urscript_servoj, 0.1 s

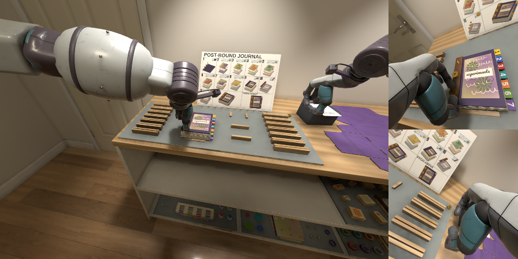R joints 142 60 -101 96 -105 61 -140, 861 -352 120, 1 0 -100, 100 2 1, 16, tips 24 33 134, 26 84 135, 9 54 93. L joints 150 42 -115 118 64 -83 106, 739 149 58, 1 1 -100, -89 -45 -1, 9, tips 23 -37 133, 27 -76 136, 9 -56 79. Torso joints 270. Base. Camera 265 17 413, 78 15 -61, 18 -98 0
servoj([2.4751, 1.0392, -1.7580, 1.6758, -1.8384, 1.0714, -2.4369]) # right
rq_move(221) # right
set_thumb([0.024, 0.033, 0.134]) # right
set_index([0.026, 0.084, 0.135]) # right
set_middle([0.009, 0.054, 0.093]) # right
servoj([2.6125, 0.7282, -2.0068, 2.0654, 1.1106, -1.4423, 1.8521]) # left
rq_move(237) # left
set_thumb([0.023, -0.037, 0.133]) # left
set_index([0.027, -0.076, 0.136]) # left
set_middle([0.009, -0.056, 0.079]) # left
set_torso([0.270])
set_base([0.000, 0.000, 0.0000])

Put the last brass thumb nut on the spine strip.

servoj([2.4239, 0.9378, -1.7551, 1.4954, -1.8252, 0.9962, -2.5067]) # right
rq_move(222) # right
set_thumb([0.024, 0.033, 0.133]) # right
set_index([0.026, 0.084, 0.136]) # right
servoj([2.5941, 0.6430, -1.9863, 1.9947, 1.2307, -1.6293, 2.1426]) # left
rq_move(223) # left
set_thumb([0.024, -0.034, 0.133]) # left
set_index([0.026, -0.082, 0.135]) # left
set_middle([0.009, -0.056, 0.086]) # left
set_base([0.000, 0.000, 0.0003])
